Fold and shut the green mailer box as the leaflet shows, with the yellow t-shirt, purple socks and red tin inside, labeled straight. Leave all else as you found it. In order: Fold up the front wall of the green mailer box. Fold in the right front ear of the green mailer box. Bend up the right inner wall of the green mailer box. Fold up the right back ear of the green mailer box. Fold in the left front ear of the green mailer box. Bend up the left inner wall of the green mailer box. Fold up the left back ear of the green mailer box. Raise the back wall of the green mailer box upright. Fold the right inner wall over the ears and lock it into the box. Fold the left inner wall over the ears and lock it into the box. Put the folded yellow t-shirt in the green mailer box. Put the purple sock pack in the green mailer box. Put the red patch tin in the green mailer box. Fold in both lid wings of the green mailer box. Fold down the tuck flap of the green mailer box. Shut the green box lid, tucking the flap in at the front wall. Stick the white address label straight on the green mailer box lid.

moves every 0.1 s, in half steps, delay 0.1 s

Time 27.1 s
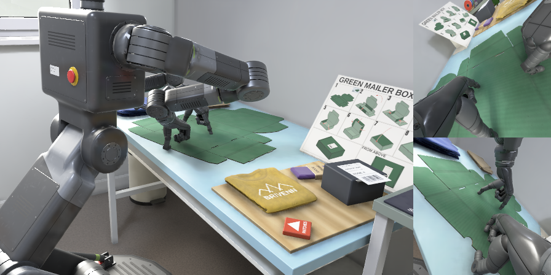C520 R474618565503600506549493587028t517517607i516576607m506544574r490540566l478539560e533548522 L493614605501600501408500539075t515515621i515394623m506456575r490460567l478461560e396582614

Rt496507497
Li504515504
Lt504492502
hold
R517500518
R520500521
R520496521
R517490518504500497500
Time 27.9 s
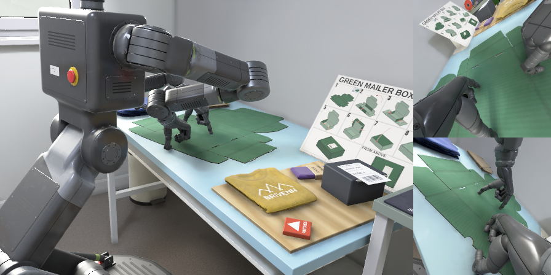C520 R474618566503600506549493587027t516517607i516576607m506544574r490540566l478539560e534548522 L493614605501600502408501538074t514514621i515395624m506456575r490460567l478461560e396582614

R515486518507500495500t497507496
R511480517511496494500
R511474517515490494500t498507495
R513474518517488491500t498507494e506478499
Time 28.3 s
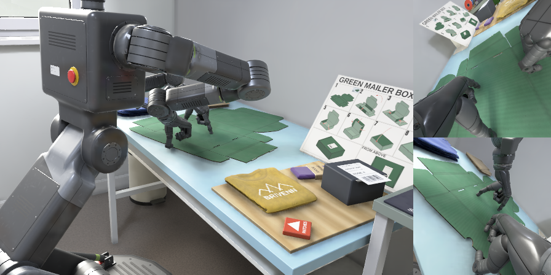C520 R475615567506599511547488588028t515517608i516576607m506544574r490540566l478539560e534547522 L493614606501600502408500538073t513513621i515395624m506456575r490460567l478461560e396582614

R511480518513492492500t498507494 Lt507494502
Li505514504
R511496517504500499500 Lt508495501
R511496517 Lt508495501
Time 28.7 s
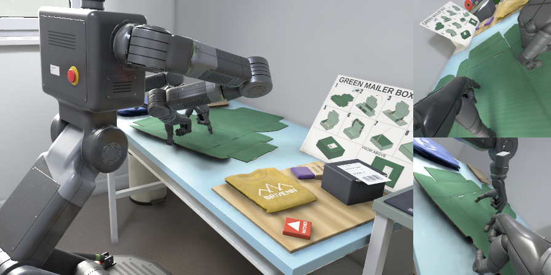C520 R475613567508598517542481589026t515518606i516576607m506544574r490540566l478539560e535545522 L493614606502600502408501538072t511513621i514395624m506456575r490460567l478461560e396582614

Rt499505495
Li506514504
hold
R511488518508494497500t499504496 Li506514504
